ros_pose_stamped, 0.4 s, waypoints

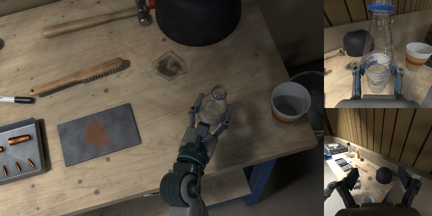R 399 -347 539, 95 32 -7, 32 -94 11, 96. L 581 -110 135, 52 -84 -15, -85 -50 -15, 55. Camera 258 172 1066, 38 -18 -91, -60 -80 -10
right_pose: {position: {x: 0.3989, y: -0.3473, z: 0.5391}, orientation: {x: -0.715, y: -0.156, z: -0.678, w: 0.073}}
right_gripper: {position: 0.0960}
left_pose: {position: {x: 0.5808, y: -0.1098, z: 0.1351}, orientation: {x: 0.632, y: -0.420, z: 0.591, w: 0.273}}
left_gripper: {position: 0.0551}

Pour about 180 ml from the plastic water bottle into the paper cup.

right_pose: {position: {x: 0.3989, y: -0.3470, z: 0.5394}, orientation: {x: -0.715, y: -0.156, z: -0.678, w: 0.072}}
left_pose: {position: {x: 0.5691, y: -0.0878, z: 0.0942}, orientation: {x: 0.659, y: -0.378, z: 0.563, w: 0.325}}
left_gripper: {position: 0.0520}
